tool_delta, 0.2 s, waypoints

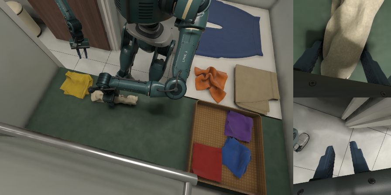R -407 794 602, -9 95 -30, -95 -17 -27, 29. L -157 736 273, 1 100 0, 13 0 99, 72. Base. Camera 1530, 4 93 36, 100 -5 0

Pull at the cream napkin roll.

R500500500 L500500500500500500498
